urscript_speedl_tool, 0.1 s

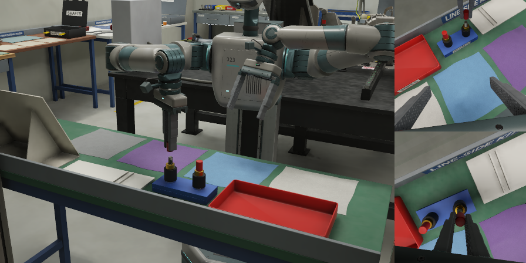R -76 493 1244, 0 100 0, -52 0 85, 20. L 165 419 1374, -35 89 -29, -63 0 77, 128. Base. Camera 645, 1 34 94, 100 -1 0

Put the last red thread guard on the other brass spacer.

speedl(in_tool([0.000, 0.001, 0.019, 0.00, 0.00, 0.00]), a=5) # right
rq_move(255) # right
speedl(in_tool([0.000, 0.000, 0.000, 0.00, 0.00, 0.00]), a=5) # left
rq_move(0) # left
set_base([0.000, 0.000, 0.00])
